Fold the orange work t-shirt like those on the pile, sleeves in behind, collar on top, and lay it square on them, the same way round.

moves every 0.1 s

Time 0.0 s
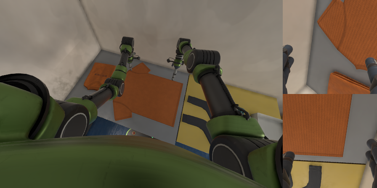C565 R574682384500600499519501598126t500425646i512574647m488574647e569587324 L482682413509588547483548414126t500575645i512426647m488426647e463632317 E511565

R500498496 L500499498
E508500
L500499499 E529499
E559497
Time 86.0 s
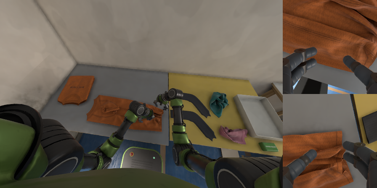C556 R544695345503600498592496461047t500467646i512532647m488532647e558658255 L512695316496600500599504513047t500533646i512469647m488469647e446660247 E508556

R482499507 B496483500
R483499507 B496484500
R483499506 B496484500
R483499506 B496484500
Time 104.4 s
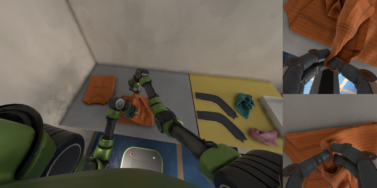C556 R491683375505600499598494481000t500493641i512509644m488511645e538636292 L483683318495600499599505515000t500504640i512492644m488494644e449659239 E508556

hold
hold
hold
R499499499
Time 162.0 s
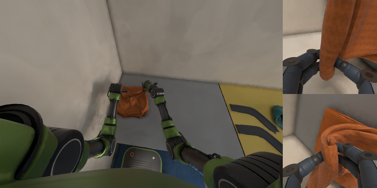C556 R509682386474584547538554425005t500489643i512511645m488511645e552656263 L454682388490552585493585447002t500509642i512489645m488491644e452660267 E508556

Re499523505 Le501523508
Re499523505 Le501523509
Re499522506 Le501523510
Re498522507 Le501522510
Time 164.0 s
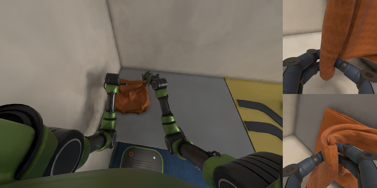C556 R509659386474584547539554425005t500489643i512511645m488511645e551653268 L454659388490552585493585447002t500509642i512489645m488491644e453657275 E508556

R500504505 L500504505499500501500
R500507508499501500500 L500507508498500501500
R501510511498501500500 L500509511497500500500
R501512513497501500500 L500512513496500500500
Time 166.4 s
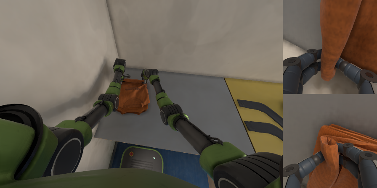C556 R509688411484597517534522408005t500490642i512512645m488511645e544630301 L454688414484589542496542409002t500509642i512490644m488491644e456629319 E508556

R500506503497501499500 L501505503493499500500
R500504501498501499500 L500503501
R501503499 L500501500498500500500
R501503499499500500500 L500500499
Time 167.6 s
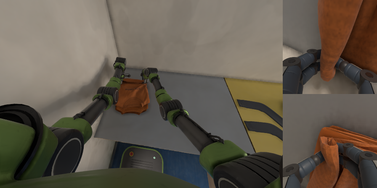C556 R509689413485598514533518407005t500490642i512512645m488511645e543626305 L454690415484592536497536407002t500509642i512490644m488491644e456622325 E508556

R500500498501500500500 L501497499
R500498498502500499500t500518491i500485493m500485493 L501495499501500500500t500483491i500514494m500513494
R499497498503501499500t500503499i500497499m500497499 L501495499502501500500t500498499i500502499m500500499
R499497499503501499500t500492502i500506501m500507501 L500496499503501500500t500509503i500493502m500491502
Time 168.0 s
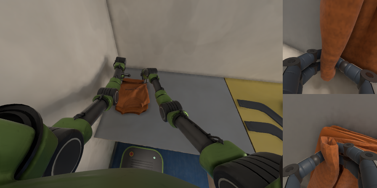C556 R509689412486598516533520408007t500488643i512513645m488512645e543627303 L454689415484591537497537407004t500510642i512489645m488490644e456623324 E508556

R499498499503501500500t500486503i500511501m500511501 L500496499t500515503i500487502m500486502
R499498499503500500500t500489502i500508501m500509501 L500496499502501500500t500512503i500490502m500489502
R499498498504500500500t500488502i500512501m500513501 L501496499502501500500t500513501i500490501m500490501
R499497499504501499500t500495501i500511501m500511501 L501497499503501500500t500507500i500496500m500496500
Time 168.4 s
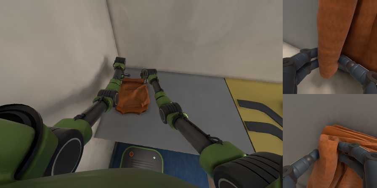C556 R508688412486597520533523408033t500473646i512524646m488524646e543629301 L454688415485590540496540408032t500526645i512476647m488476647e456625322 E508556

R500497500503501499500t500496500i500513501m500512500 L501497500t500508500i500495500m500495500
R499497501503501500500t500497499i500511500m500511500 L501496501502501500500t500507500i500496500m500496500
R499497502503500500500t500496499i500510500m500510500 L501496503502501500500t500508500i500495500m500495500
R499498503503500499500t500495500i500510500m500510500 L501496504503501500500t500507500i500495500m500495500
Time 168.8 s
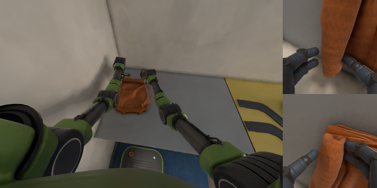C556 R508687413487596523532526409046t500470645i512534646m488534646e542630300 L454687416485589542495542409043t500533645i512472647m488472647e456626322 E508556

R500497504503501499500 L500496504t500507500i500495500m500495500
R500497505503501500500t500495500i500508500m500508500 L500496505502501500500t500507500i500495500m500494500
R500497505503501500500i500505500m500505500 L500496505502501500500t500506500i500496500
R499497505503500499500t500495500i500506500m500505500 L501496505503501499500t500506500i500494500m500494500
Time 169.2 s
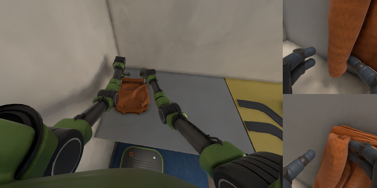C556 R507686416488596527531529410060t500464645i512542646m488542646e542629301 L454686418486588545494545411058t500541645i512466647m488466647e456625322 E508556

R499497505504500499500i500503500 L501496505m500496500
R499497506t500495500i500504500m500504500 L501496506502501500500t500505500i500494500m500495500
R500497506504501500500m500502500 L501496506502501500500i500496500
R500496506t500495500i500504500m500503500 L501496505503501500500t500503500i500495500m500495500
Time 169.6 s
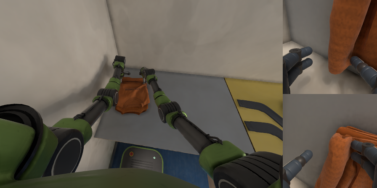C556 R507686419489594531531533411069t500459645i512546646m488546646e541628302 L454685421487587548493547412069t500546645i512460647m488461647e456624323 E508556

R500496505504501500500 L501496505
R500496505i500501500m500501500 L501496505502501500500
R500497504503499499500i500498500m500499500 L501496504502500500500t500499500
R500497504i500496500m500498501 L501496503502500500500
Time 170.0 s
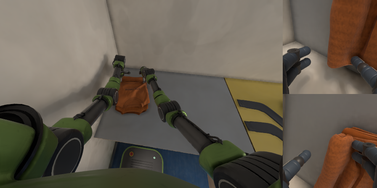C556 R507685421490593534531536412073t500456645i512546646m488547646e541627303 L454684423487586550493550413073t500547645i512457647m488458647e456623324 E508556

R501495504502497499500m500497501 L502495503503500500500t500498500
R502492504502496500500m500497501 L502492504504501500500t500498500
R503489503502494500500m500497500 L502490503505501500500t500498500
R503487501501494499500 L502487502505501500500
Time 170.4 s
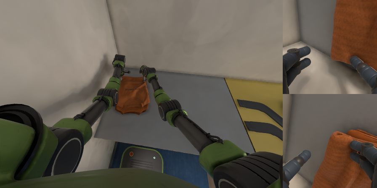C556 R507682423489593535536537414070t500456645i512544646m488544647e541626304 L455681425488583554492554416071t500545645i512457647m488458647e456624323 E508556

R503485499501493499500 L502486499505501500500
R504483497502493499500 L502484497505501500500
R504482494502493499500 L502482493506501500500
R504480492502493499500 L502480491506500500500
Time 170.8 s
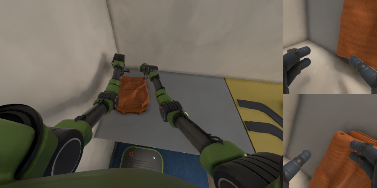C556 R508676422487592536544538419070t500456645i512544646m488543647e543628303 L455675424489579560491559420070t500545645i512457647m488458647e456628319 E508556

R505478489502494499500 L502479488505500500500
R505477486502494500500 L502477487505501500500
R505476484502494500500 L503476485505501500500
R505476484501494500500 L503476483505501500500
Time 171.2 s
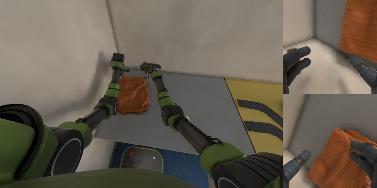C556 R509669418485592537550540423070t500456645i512544646m488543647e545632299 L456668421489576564491564423070t500545645i512457647m488458647e456634314 E508556

R504480486501495499500 L502481485
R503486490 L501486490502500501500
R502493494 L501493494
R501497497500499500500 L501496498501500500500
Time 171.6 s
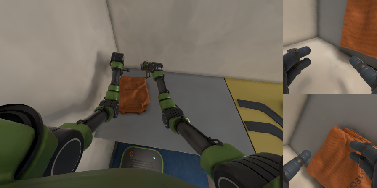C556 R511664415484591538554540426070t500456645i512544646m488543647e546635297 L456663417489574567490566426070t500545645i512457647m488458647e456637311 E508556

hold
hold
hold
R500498498t500499500 L501500497m500499500
R499499496500499500500t500498500i500501500m500501500 L503501495500500501500t500501500i500498500m500498500
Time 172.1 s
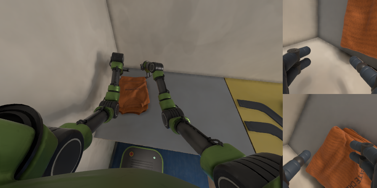C556 R510664414484591537554540426070t500456645i512544646m488543647e546635297 L456662417490573567490566426070t500545645i512457647m488458647e456637310 E508556

R498499493499497499500 L505504491501500501500
R497500490498494498500t500497500i500502500m500503500 L507505486502500502500t500502500i500497500m500497500
R496500486498492497500 L508507481503500503500t500502500
R494500483497491497500t500496500i500504500m500504500 L510508477504500503500t500504500i500496500m500496500
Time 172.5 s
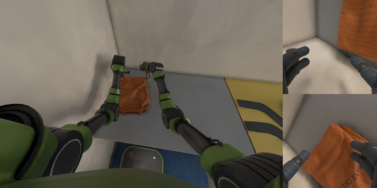C556 R509664411484592535559537429075t500453645i512545646m488545647e546636296 L458665412488572568489568427075t500546645i512455647m488455647e457641306 E508556

R493501480497490496500 L511510472504500503500
R491501479496488496500t500497500i500504500m500504500 L512509469505500503500t500504500i500496500m500496500
R491503478496488496500t500497500 L510508467505500504500
R490502479496488496500t500496500i500504500m500504500 L510507466505500504500t500504500i500496500m500496500
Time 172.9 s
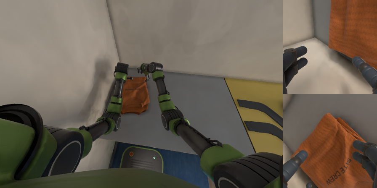C556 R506665404484595528571531436082t500450645i512549646m488549647e546637295 L462668402485567573486571431083t500550645i512451647m488451647e458648294 E508556

R490503479496488495500 L508505465505499504500
R489504479496487495500t500497500i500504500m500504500 L507504464505499503500t500504500i500496500m500496500
R489504479496487496500t500497500i500503500 L506502464505500503500
R489504479497488496500t500496500i500504500m500504500 L505501463505500503500t500504500i500496500m500496500
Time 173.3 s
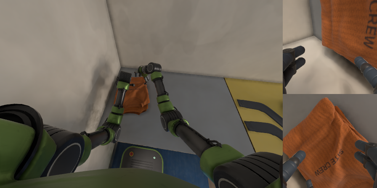C556 R503666398486596522580524446089t500446645i512553646m488553647e545637294 L464670391482562576484574435090t500554645i512447647m488447647e458654280 E508556

R488505479497488496500 L503499463505500503500
R487506479496488496500t500496500i500504500m500504500 L502497463506500503500t500504500i500496500m500496500
R487506479496488495500m500504500 L501495463506500502500m500496500
R487506480496488495500t500496500i500504500m500504500 L500493462506500502500t500504500i500496500m500496500
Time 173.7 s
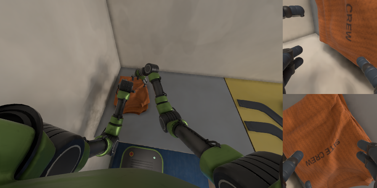C556 R497669389488598515590517459098t500442646i512557646m488557647e543638293 L465669376480555581481579441099t500559645i512443647m488443647e456658266 E508556

R487507480496487496500i500504500m500503500 L498492462505500502500m500497500
R486507480496487496500t500496500i500504500m500504500 L497490462506500503500t500504500i500496500m500496500
R486508480496488496500i500503500 L496488462506500503500t500503500i500496500
R486508480496488495500t500496500i500504500m500504500 L496487462506500502500t500504500i500495500m500496500
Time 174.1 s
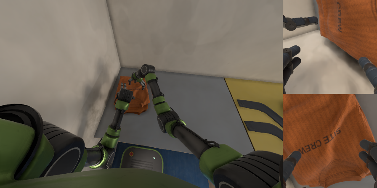C556 R493671383492599510595511472106t500438646i512561647m488561647e540637293 L465666365479550584478582446106t500562645i512439647m488439647e451660252 E508556

R485509480496488495500t500497500 L494485463506500502500t500503500m500497500
R484508481496488496500t500496500i500504500m500504500 L493484464506500502500t500504500i500496500m500496500
R485508482497489496500 L492483466506500501500
R486508483497489496500t500497500i500503500m500503500 L492483468505500501500t500502500m500497500
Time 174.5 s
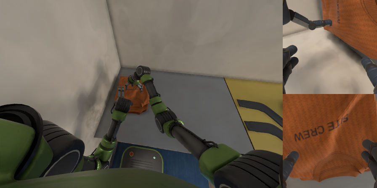C556 R487675376497600503599503488116t500433646i512566647m488566647e537636293 L462660350478542588476585453117t500568645i512433647m488434647e445659239 E508556

R489508486497491497500 L493485473504500501500t500501500
R491506488498493498500 L495487479504500501500t500501500i500499500
R494504492498495499500 L496490485
R496502494499497499500 L498493490
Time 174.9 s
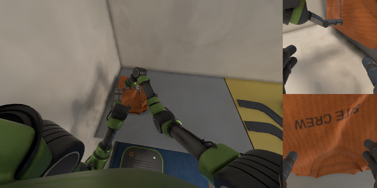C556 R483678371500600500600500498120t500431646i512568647m488568647e535636293 L459655342478537590476587458120t500569645i512432647m488432647e440657231 E508556

hold
R500500498
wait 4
L501500498
hold
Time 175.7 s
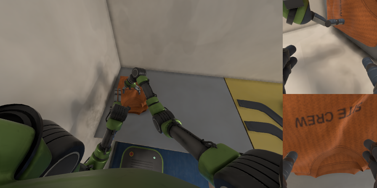C556 R482678371501600500600499499120t500431646i512568647m488568647e534636293 L459654341478537590476587458120t500569645i512432647m488432647e440657231 E508556

hold
L501499499
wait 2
R501506499
R500512499
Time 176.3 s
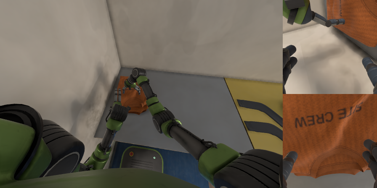C556 R483679371501600500600499499120t500431646i512568647m488568647e534636293 L459654341478537590476587458120t500569645i512432647m488432647e440657231 E508556

R500516499
R500515499
R501513498
R501511498
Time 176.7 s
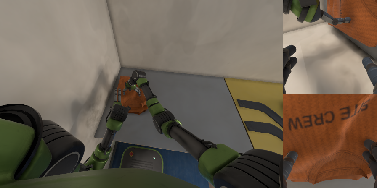C556 R482685371501600500600499499120t500431646i512568647m488568647e534636292 L459654341478537590476587458120t500569645i512432647m488432647e440657231 E508556

R501510499
R501508499
R501506499
R501505499
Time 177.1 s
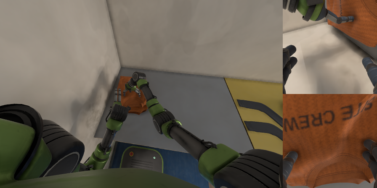C556 R482688371501600500600499499120t500431646i512568647m488568647e534636292 L459654341478537590476587458120t500569645i512432647m488432647e440657231 E508556

R500504499
hold
hold
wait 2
R501501499
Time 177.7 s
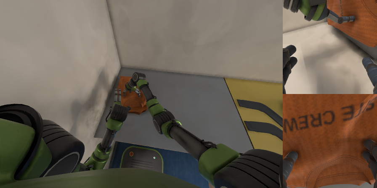C556 R482689371501600500600499499120t500431646i512568646m488568647e534636292 L459654341478537590476587458120t500569645i512432647m488432647e440657231 E508556

R501503499
R501503499
hold
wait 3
R501502499
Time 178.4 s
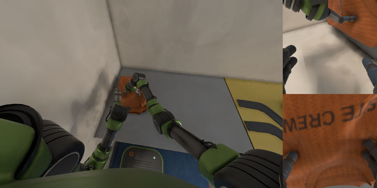C556 R482690371501600500600499499120t500431645i512568646m488568647e534636292 L459654341478537590476587458120t500569645i512432647m488432647e440657231 E508556

R501504499
hold
hold
Ri500499501
hold
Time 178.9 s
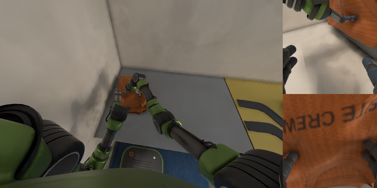C556 R482691371501600500600499499121t500431645i512569647m488568647e534636292 L459654341478537590476587458120t500569645i512432647m488432647e440657231 E508556

Rm500500499
hold
Rt500501500i500498500
R501502499
R501504499
hold
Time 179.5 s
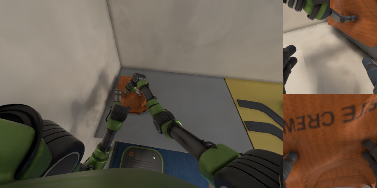C556 R482691371501600500600499499121t500430645i512568646m488568646e534636292 L459654341478537590476587458120t500569645i512432647m488432647e440657231 E508556

Rm500500501
hold
Rm500499501
Rt500502501
Ri500498501
hold
R501503498
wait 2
Rt500502501
Ri500497501
hold
R501501499m500498500
R501500499
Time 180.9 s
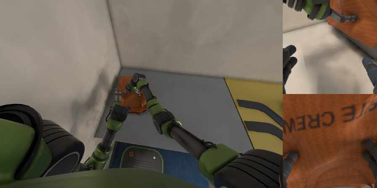C556 R482691371501600500600499499120t500431646i512568647m488568647e534636292 L459654341478537590476587458120t500569645i512432647m488432647e440657231 E508556

R501500498
R500500496
R500501494
R500501493
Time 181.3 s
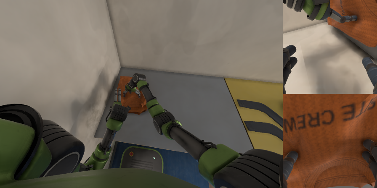C556 R482691370501600500600499499118t500431646i512567647m488567647e535637291 L459654341478537590476587458120t500569645i512432647m488432647e440657231 E508556

R500501492m500501500
R500500491
R500501492t500501500
R500501493
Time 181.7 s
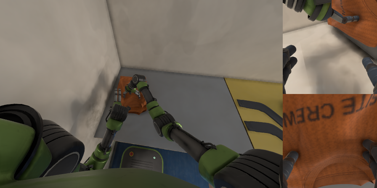C556 R482691368501600500600499499118t500432646i512567647m488568646e535639289 L459654341478537590476587458120t500569645i512432647m488432647e440657231 E508556

R500500495i500500501
Ri500501500
Rt500499500
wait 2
Ri500500499
Rt500499499
Ri500501499
hold
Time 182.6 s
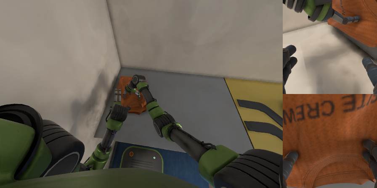C556 R482691367501600500600499499120t500431645i512568646m488568646e535639288 L459654341478537590476587458120t500569645i512432647m488432647e440657231 E508556

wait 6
Rt500500501i500501501
hold
hold
hold
Rt500499500
hold
Ri500500499
Rt500503501i500498501m500496501
Rt500509502i500494502m500492502
Rt500513503i500491503m500489503
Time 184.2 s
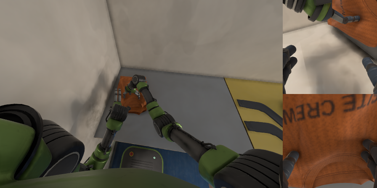C556 R482691367501600500600499499113t500434647i512566648m488563648e535639288 L459654341478537590476587458120t500569645i512432647m488432647e440657231 E508556

Rt500511502i500492502m500492502
Rt500506501i500495501m500496501
Rt500501499i500499499m500501499
Rt500498499i500501499m500502499
R501501499t500498499m500503499
Ri500501499m500502499
Rt500498499m500502499
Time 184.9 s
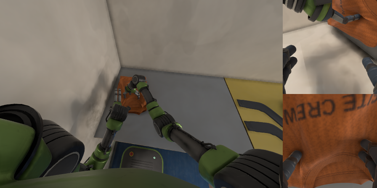C556 R482691367501600500600499499106t500438647i512563648m488561648e535639289 L459654341478537590476587458120t500569645i512432647m488432647e440657231 E508556

Ri500501499
hold
R501502499
R501503499
R500503498
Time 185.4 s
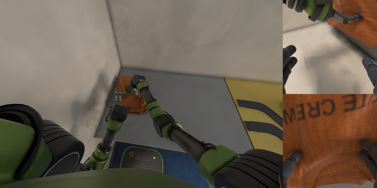C556 R482691367501600500600499499108t500437646i512563647m488561647e535639289 L459654341478537590476587458120t500569645i512432647m488432647e440657231 E508556

R500503496
R500503494
R500503493
R500503492
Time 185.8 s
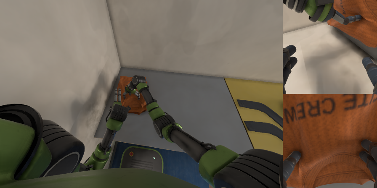C556 R482691366500600500600500499109t500437646i512564647m488562647e535640287 L459654341478537590476587458120t500569645i512432647m488432647e440657231 E508556

R500502491
R501502491
R501502492
hold
